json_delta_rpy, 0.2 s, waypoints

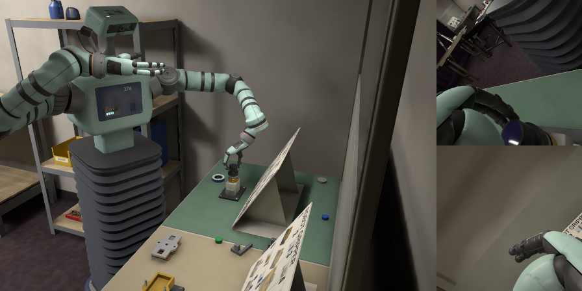R 493 -92 1446, -10 99 5, 97 11 -22, 81, tips 13 -10 103, 18 89 104, 3 90 105. L 401 308 973, 0 1 -100, 26 97 1, 33, tips 15 -16 105, 20 -62 106, 6 -62 106. Base. Camera 1325 -565 1589, -70 60 -38, 65 76 0

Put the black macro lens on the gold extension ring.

{"right": {"position": {"x": -0.8, "y": 0.1, "z": 0.3}, "rotation": {"roll": -0.1, "pitch": 0.0, "yaw": -0.2}}, "left": {"position": {"x": 0.0, "y": 0.6, "z": 0.3}, "rotation": {"roll": 0.0, "pitch": 0.1, "yaw": 26.5}, "grip": 0.54, "thumb": {"thumb_x": -0.8, "thumb_y": 5.5, "thumb_z": 0.0}, "index": {"index_x": 0.0, "index_y": -5.7, "index_z": 0.0}, "middle": {"middle_x": 0.0, "middle_y": -5.7, "middle_z": 0.0}}}
